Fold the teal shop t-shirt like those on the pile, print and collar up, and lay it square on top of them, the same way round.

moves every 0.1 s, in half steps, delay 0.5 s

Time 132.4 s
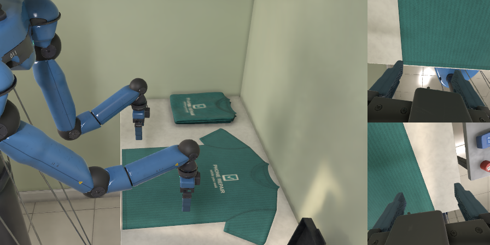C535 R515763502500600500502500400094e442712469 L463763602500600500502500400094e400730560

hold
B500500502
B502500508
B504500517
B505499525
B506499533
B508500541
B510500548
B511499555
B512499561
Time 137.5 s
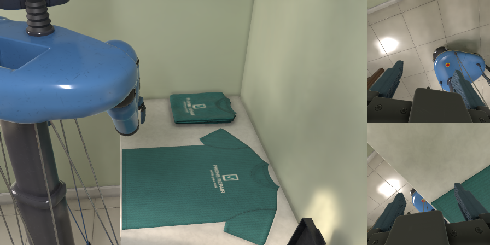C535 R450781650500600500594500465094e454730570 L339781639500600500594500465094e354747564

R535482499507502497500 L541502510500508500500
R549474498509502498500 L558502514502510500500
R560468498509502496500 L574502515502512500500
R566466497509502496500 L583502513500514500500
R566466497509502496500 L590504508500516500500
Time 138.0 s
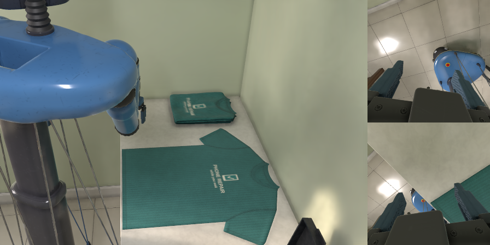C535 R452780650500600500594500465094e455730570 L340781639500600500593500464094e354747564

R566466497509502496500 L591504502502516498500
R566464497509502496500 L592502498502516498500
R566464497511502496500 L593502492502516498500
R566464497511502494500 L595502487500516498500
R566466497509502494500 L593502482500516498500
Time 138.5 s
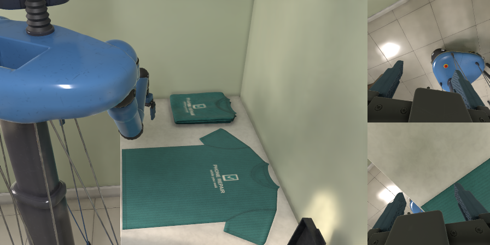C535 R467772649503600509593500463094e461732566 L359782643499600500589501454094e357747566

R566466497509502496500 L595502476502516498500
R566464497509502496500 L591504472502516498500
R566464497509502496500 L589504465500516498500
R566464497511502496500 L585502462500514498500
R562466496511502496500 L575502462500512498500
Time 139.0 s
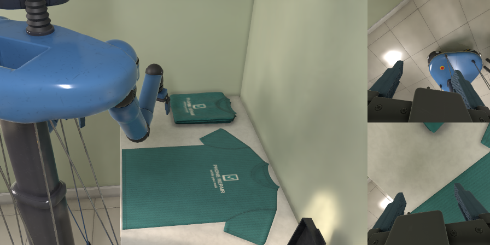C535 R483763649507598518592500462094e466733565 L382782641499600502581502442094e360747567

R554470497509502496500 L562502464500512498500
R539478498 L544500472500510498500
R525486499503500496500 L526500483
R510494500 L512500492
hold
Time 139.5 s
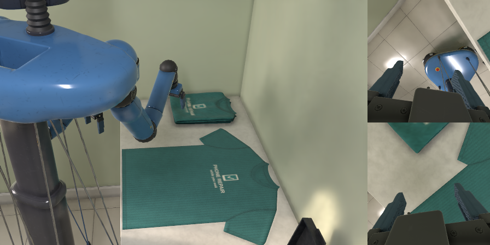C535 R503753648511595528592501460094e474732564 L409783632500600504571502430094e366746567

hold
hold
hold
B495497501
B487493502
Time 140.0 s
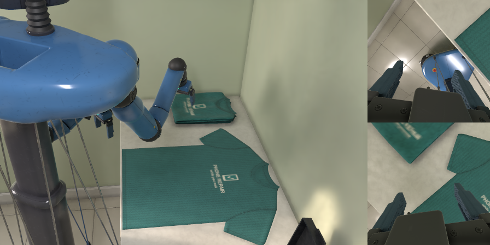C535 R511749648514594531592500460094e477731564 L418784627501600504567502426094e367746566

B478488503
B470483503
B462478504
B457475505
B453474506
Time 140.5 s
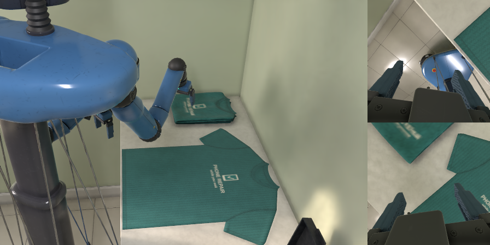C535 R511749646514594530592499460094e477731562 L418784625501600503567501426094e367746563

B452473506
B452473506
B454474506
B457476505
B462478504
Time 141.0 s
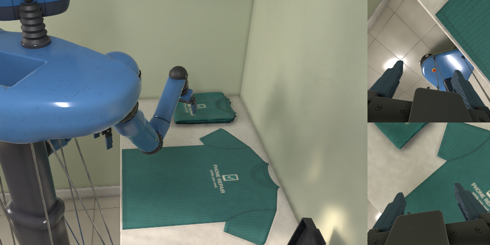C535 R513749626513594531592500461094e479731545 L420784603501600504569502427094e370746545

B468482504
B476486503
B485491502
hold
hold
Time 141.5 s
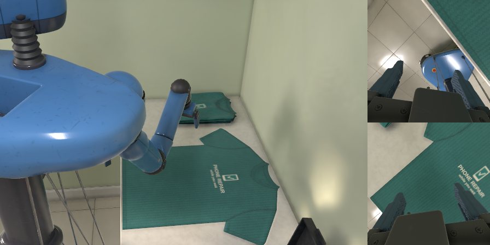C535 R515748599513594532593500463094e483731517 L423783575501600504570502429094e374746515

hold
hold
hold
R501496494
hold
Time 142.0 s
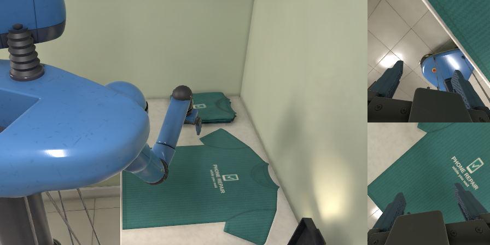C535 R516748590512594532593500464094e485731505 L424783565501600504571502429094e376746502

hold
hold
R505502503500502500500 L502500500
R516504501500504500500 L507498495500502500500
R530506502500510500500 L512498490500506498500
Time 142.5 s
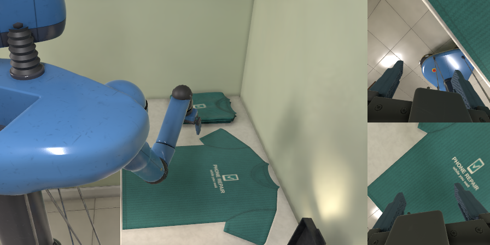C535 R516748590512594532593500464094e485731505 L424783565501600504571502429094e376746502

R542510504500514502497 L518498489500508498497
R556516503500516502500 L523496486500510498500
R567520503500520502495 L528496485502512498495
R575522501498524500500 L530496482502514498500
R582522498498526500496 L531496478501514496500
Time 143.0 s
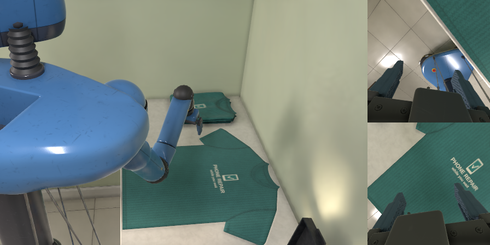C535 R518749591513594531592500462094e486731506 L425784565501600504570502428094e376746502

R585522493500526500500 L533496476501514496497
R586522487500526500500 L534496474501516496495
R585524483500524500500 L532494474501516496500
R584524478500526502496 L532494472501516496500
R583522474500526502500 L532496472500514498500
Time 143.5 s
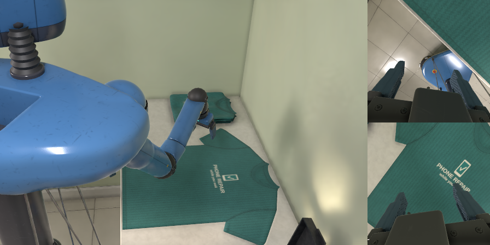C535 R536755592518595527583500445086e492727508 L432783561504600505561502421089e377746502

R582522470500524500500 L532496472500514498496
R580524467500524500500 L530494471501516496500
R579522463498526500496 L530494471501516496500
R578522459498526500500 L529494469501514496500
R575522454500524500500 L529494469501514496495
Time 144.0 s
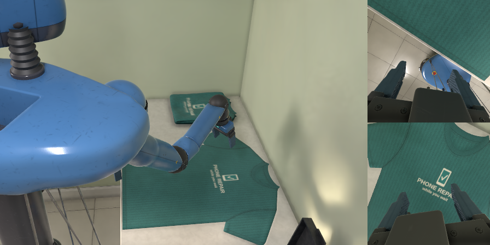C535 R562762587522595521565501424082e505720510 L442781553508600505548501412084e379746501

R572522449500524500500 L527496467501516496500
R570520447500524500495 L527496467501516496500
R566520446500524500500 L527494467499514496500
R561520443500522500500 L525494466499514496497
R556518444500520498500 L523494468500514498500
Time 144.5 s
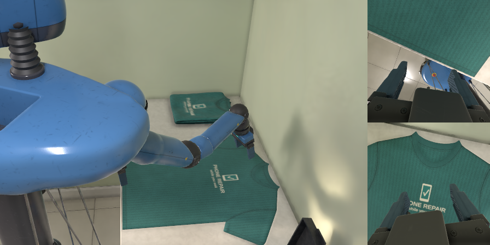C535 R584769576526596514546500411078e515714509 L451780545512599505535500406075e381746499

R547516448498518498497 L520496471500512498500
R538512455498516500500 L517496477500510498500
R530510461500514500500 L512496480500510498500
R522506474500510500500 L509498486
R511502484500506500500 L504498491498504498500
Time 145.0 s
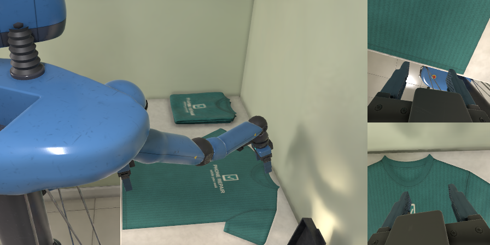C535 R601774563528596508527501404073e524709506 L457779536515599503523500403072e382746498

hold
L500500500500500500500
hold
R500500500
hold
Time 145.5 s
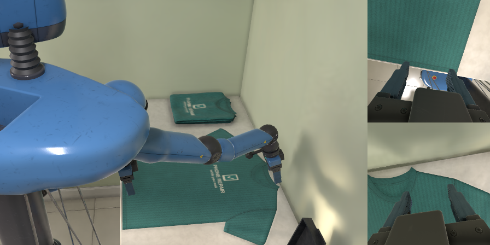C535 R609777553529596504515500401070e530704503 L461778531516599502515500401072e383746497

hold
hold
hold
R498504500 L500502500
R500514500e500514500 L500514500e498514500
R500528500e500532500 L498530500e498532500
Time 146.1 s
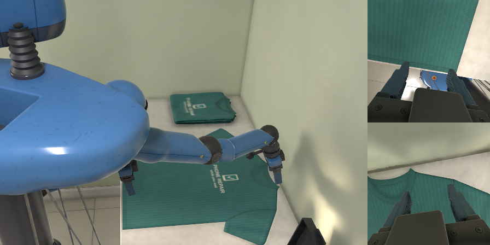C535 R610777552529596504514500401070e530704503 L462778531517599502514500401072e383746497

R500542500e502540500 L498542500e498542500
R500552500e504534503 L500550500e496542499
R500546500e504534503 L500548500e498540500
R500536500e502538500 L500538500e500538500
R500536500e502538500 L500538500e500538500
R500538500e500538500 L500538500e500540500
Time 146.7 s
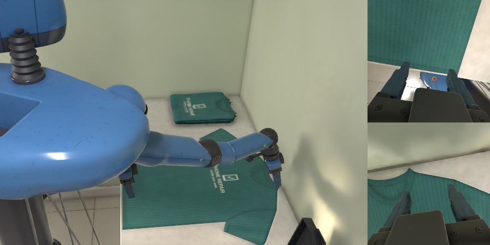C535 R610782552529596504514500401070e530707503 L461783531517599502514500401072e383749497

R500538500e500540500 L500538500e500540500
R500538500e500540500 L500538500e500540500
R500534500e498542500 L500534500e500540500
R500524500e496546497 L500524500e504538501
hold
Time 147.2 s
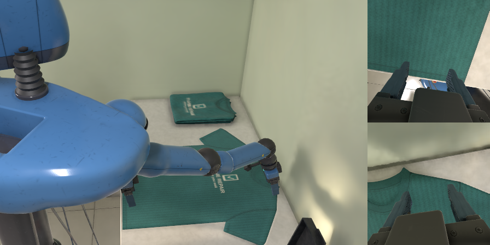C535 R610795552529596504514500401070e531717503 L461795531517599502514500401072e382760497

hold
hold
hold
hold
R500502498 L500502500
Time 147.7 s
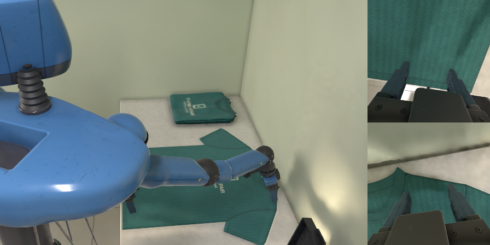C535 R610803552529596504514500401070e530729503 L461804531517599502514500401072e383771497

R501510496 L500508500
R499516494 L498514500
R501516494 L498516498
R501516496 L500514500
R500512498 L500512500
R498512500
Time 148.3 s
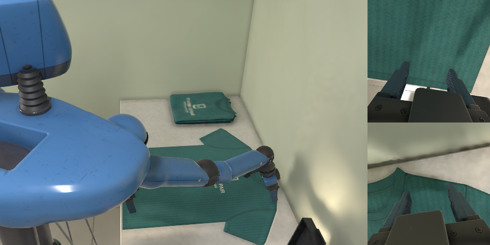C535 R610804552529596504514500401070e530730503 L462804531517599502514500401072e383771497

R498512500 L498502500500500500497
hold
L502504500
L502504500500500500508
L502504500
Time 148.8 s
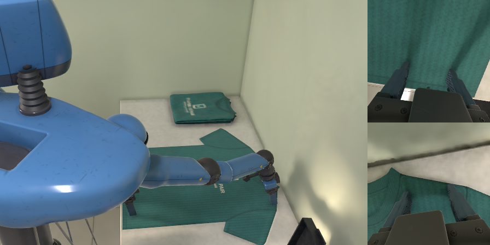C535 R610807551529596504514500401070e531728503 L462808531517599502514500401072e382771497

R498510498
L502506500
hold
R498508500
L502504500
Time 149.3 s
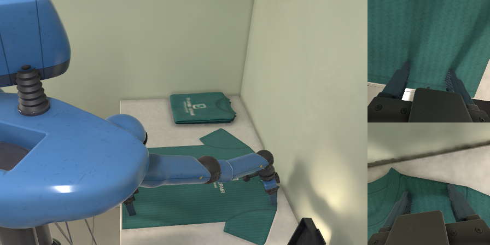C535 R610807551529596504514500401070e532727503 L461808531517598503514500401069e382772497

R498510500
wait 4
R498510500500500502494 L502506502500500500494
R498510502
R499510504500500500490 L501504506500500500490
R499510506500500500490 L500504508500500500490
R496510507500500500490 L500506508500500500490
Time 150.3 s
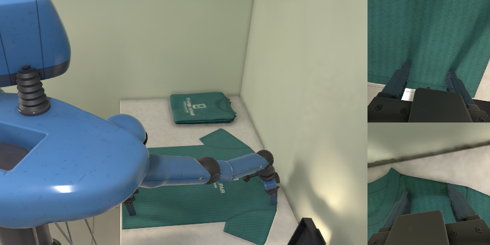C535 R610807551529596504514500401070e532727503 L461808531517598502514500401070e382772497

R497510505500500502493 L501506506500500500493
R497510505500500502490 L500506508500500500490
R497508505500500500490 L500506508500500500490
R495508505500500500490 L500504508500500502490
L500506508500500502490
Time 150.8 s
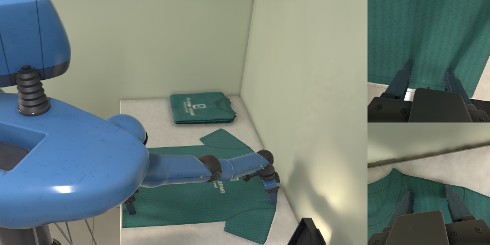C535 R610807552529596505514500401060e533725504 L461808531517598503514500401060e382772497

L499506506500500500490
L499506504
hold
hold
hold
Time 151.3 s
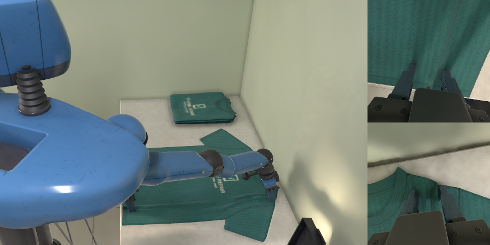C535 R610807553529595505514500401040e533723505 L461808533517599502514500401050e383771498

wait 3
R496510499 L500504502
hold
hold
L502506500
hold
R496512499
hold
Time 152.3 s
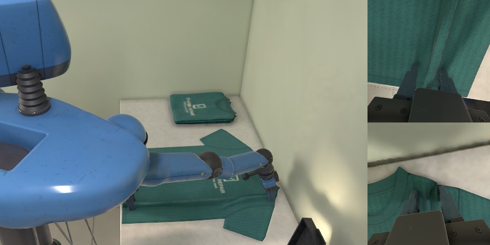C535 R610807553530595505514501401040e533723505 L461808534517598502514500401040e382771498

hold
R496510499
L502504502
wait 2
L500506500
R496512499
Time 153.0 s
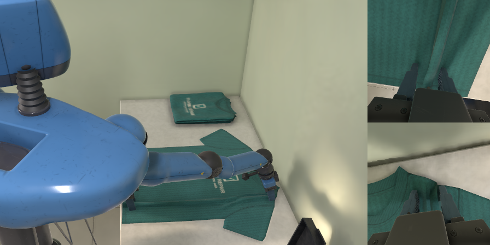C535 R609807553530595505514501401040e533723505 L461808534517598502514500401040e382771498

hold
hold
R496510499
hold
hold
hold
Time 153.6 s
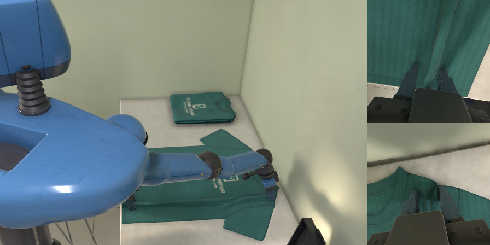C535 R609807553530595505514501401040e533723505 L461808534517598503514500401040e382771498

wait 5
R496512499
hold
R496510499
hold
hold
hold
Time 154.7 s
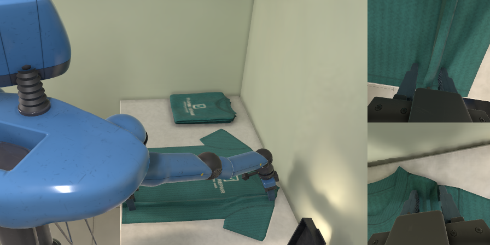C535 R609807553530595505514501401040e533724505 L461808534517598502514500401040e382771498

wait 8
R496512499
hold
R496510499
hold
hold
hold
